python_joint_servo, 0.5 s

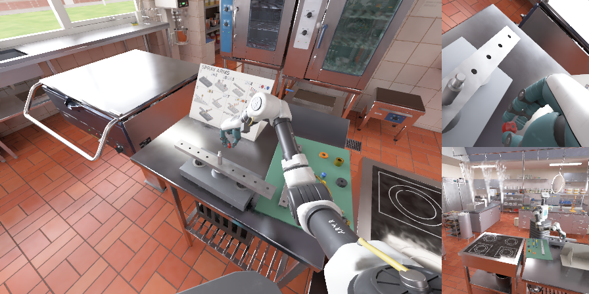R joints 40 23 74 -133 90 135, 572 -220 128, 0 0 -100, 71 70 0, 8, tips 15 35 124, 25 58 126, 5 58 125, -10 43 56, -22 41 51. Torso joints 435. Base. Head -17 44. Camera 72 -29 622, 69 -21 -69, -29 -96 0
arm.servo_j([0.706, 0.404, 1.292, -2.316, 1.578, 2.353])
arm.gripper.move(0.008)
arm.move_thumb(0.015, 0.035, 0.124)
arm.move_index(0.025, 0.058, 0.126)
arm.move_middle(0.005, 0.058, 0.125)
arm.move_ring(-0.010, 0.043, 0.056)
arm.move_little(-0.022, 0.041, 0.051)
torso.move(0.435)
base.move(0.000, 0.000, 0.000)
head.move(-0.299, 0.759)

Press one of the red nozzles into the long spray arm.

arm.servo_j([0.900, 0.132, 1.046, -2.548, 1.534, 2.277])
arm.gripper.move(0.000)
arm.move_thumb(0.017, 0.055, 0.115)
arm.move_index(0.021, 0.045, 0.121)
arm.move_middle(0.005, 0.048, 0.120)
arm.move_ring(-0.010, 0.044, 0.055)
arm.move_little(-0.021, 0.041, 0.052)
head.move(-0.298, 0.758)
